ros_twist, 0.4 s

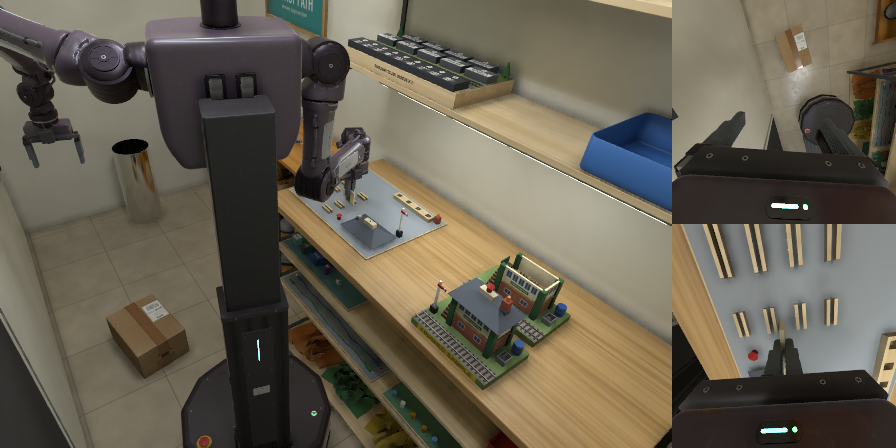R 323 -411 73, 0 0 -100, 24 -97 0, 4. L 436 463 242, 0 0 -100, 0 -100 0, 110. Base. Camera -952 98 941, 76 -28 -59, -31 -95 5

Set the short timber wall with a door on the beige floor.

right_twist: {linear: {x: -0.155, y: -0.167, z: 0.039}, angular: {x: 0.01, y: -0.01, z: -0.45}}
right_gripper: {position: 0.000}
left_twist: {linear: {x: 0.000, y: -0.001, z: 0.001}, angular: {x: 0.00, y: 0.00, z: 0.00}}
left_gripper: {position: 0.110}
cmd_vel: {linear: {x: 0.000, y: 0.000}, angular: {z: 0.000}}
